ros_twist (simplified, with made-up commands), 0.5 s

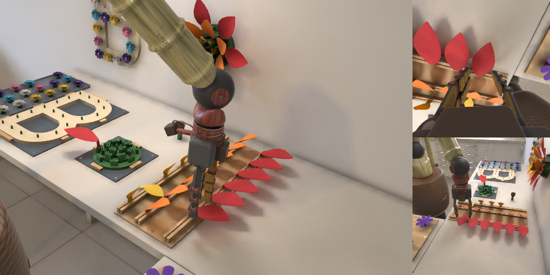R 534 -223 59, -6 2 -100, -85 -52 4, 56. Base. Camera 53 -737 647, 59 62 -51, 74 -66 6

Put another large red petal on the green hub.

twist: {linear: {x: -0.001, y: -0.009, z: -0.019}, angular: {x: 0.00, y: 0.00, z: 0.00}}
gripper: {position: 0.056}
cmd_vel: {linear: {x: 0.000, y: 0.000}, angular: {z: 0.000}}
